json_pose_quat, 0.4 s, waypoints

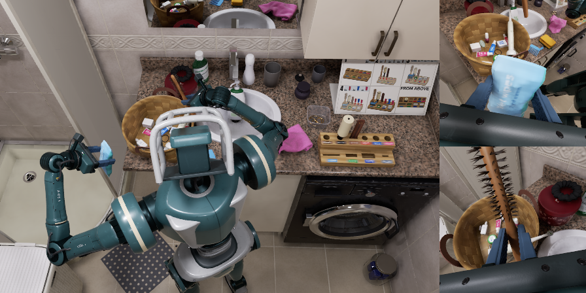R 476 -172 1137, 71 37 -60, 47 -88 0, 18. L 398 201 1131, 14 -77 -62, -98 -18 0, 61. Base. Camera -460 182 2327, 48 -25 -84, -49 -87 -2
{"right": {"position": [0.476, -0.172, 1.137], "rotation": [0.108, -0.869, -0.214, -0.433], "gripper": 0.018}, "left": {"position": [0.398, 0.201, 1.131], "rotation": [0.277, 0.690, -0.579, 0.333], "gripper": 0.061}, "base": [0.000, 0.000, 0.000]}

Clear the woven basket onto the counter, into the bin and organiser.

{"right": {"position": [0.439, -0.316, 1.097], "rotation": [0.053, -0.877, -0.097, -0.467], "gripper": 0.012}, "left": {"position": [0.397, 0.200, 1.132], "gripper": 0.059}}
